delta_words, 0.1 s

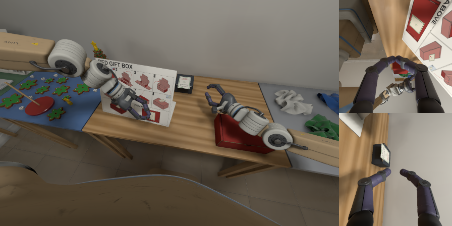R 191 393 405, -43 21 88, 4 -97 25, 20, tips 0 -19 146, 0 18 146. L -96 417 282, 57 82 -9, 16 0 99, 0, tips 0 7 145, 0 -7 146. Base. Head 10 55. Camera 1372, 0 82 57, 100 0 0

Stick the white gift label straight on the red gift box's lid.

R away 1 tipaway 0 close 1t500500500i500500500 L away 1 tipaway 0t500498499i500503499 B505534501 E500500
